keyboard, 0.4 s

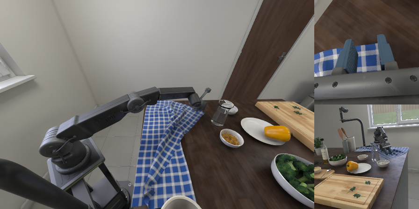R 298 438 576, 51 65 56, 74 0 -68, 36. Camera 492, 0 59 81, 100 0 0

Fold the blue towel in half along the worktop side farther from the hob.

> d3 f4 s2
